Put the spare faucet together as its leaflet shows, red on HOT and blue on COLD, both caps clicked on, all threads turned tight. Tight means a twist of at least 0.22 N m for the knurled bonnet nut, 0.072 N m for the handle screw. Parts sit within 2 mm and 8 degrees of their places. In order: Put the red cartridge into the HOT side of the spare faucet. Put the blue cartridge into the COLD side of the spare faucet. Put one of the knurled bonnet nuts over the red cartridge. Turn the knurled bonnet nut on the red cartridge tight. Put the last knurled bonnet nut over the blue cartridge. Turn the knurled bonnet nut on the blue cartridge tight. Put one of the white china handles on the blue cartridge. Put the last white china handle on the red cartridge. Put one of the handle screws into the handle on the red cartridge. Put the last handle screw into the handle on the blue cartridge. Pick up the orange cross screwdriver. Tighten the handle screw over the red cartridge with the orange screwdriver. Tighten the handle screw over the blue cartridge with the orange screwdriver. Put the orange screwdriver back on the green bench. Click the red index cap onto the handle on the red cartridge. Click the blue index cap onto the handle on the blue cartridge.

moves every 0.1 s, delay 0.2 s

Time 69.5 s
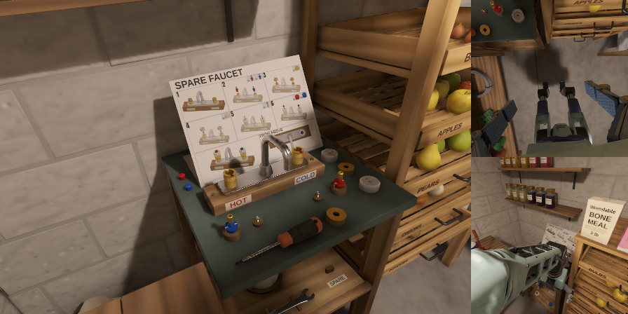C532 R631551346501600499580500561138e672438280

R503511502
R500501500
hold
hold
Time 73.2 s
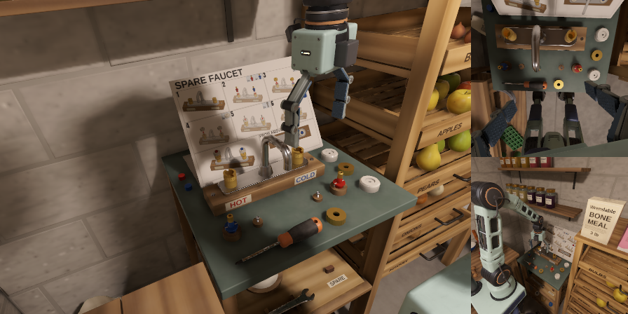C532 R535562369500600500575500566138e570439308

hold
hold
R509511507500500500460
R518523514500500500460
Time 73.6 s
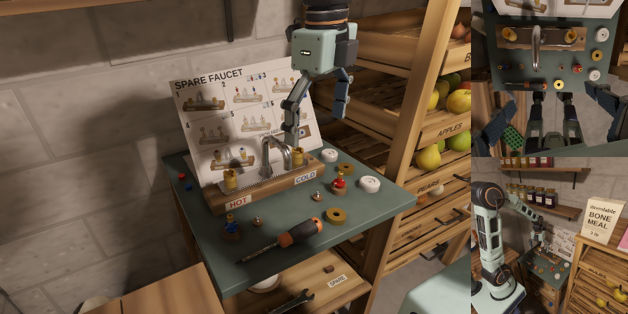C532 R535562369500600500575500566138e571439308

R524531519500500500460
R527533521501500500460
R529534522501500500460
R530533523501500500460
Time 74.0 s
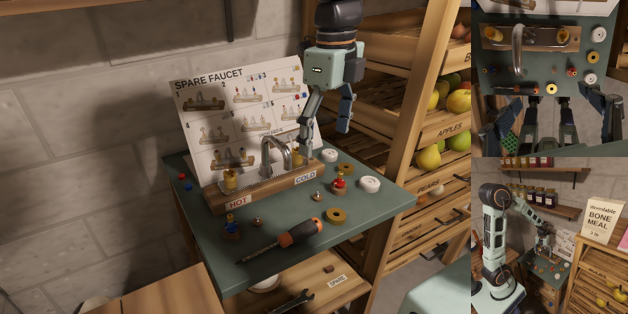C532 R543572375500600499575500566112e569441315

R528532522501500500460
R525530519501500500460
R517526512500500500469
R508519506
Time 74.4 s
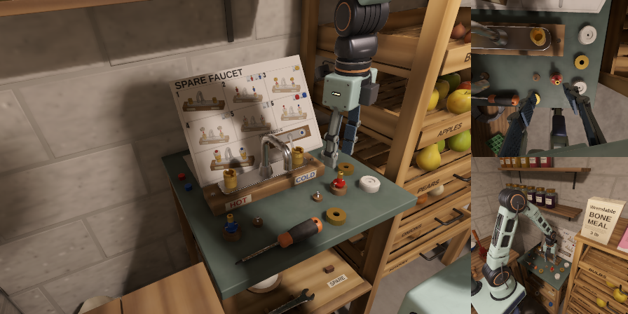C532 R555587385500600500575500566054e568447330

R502510503
hold
hold
hold
